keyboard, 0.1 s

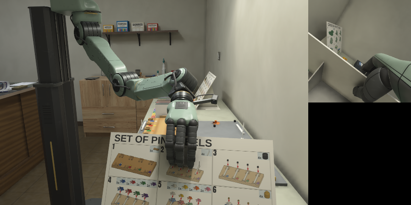R 76 282 572, -6 94 -34, -16 -35 -92, 10, tips 20 41 148, 29 70 150, 5 70 150, -17 70 145. Base. Camera 498, -1 22 98, 100 2 0

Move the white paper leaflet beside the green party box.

> d1 r8 w5 z20 thumb -1 -2 0 index -1 4 0 middle 0 3 0 ring 0 4 0
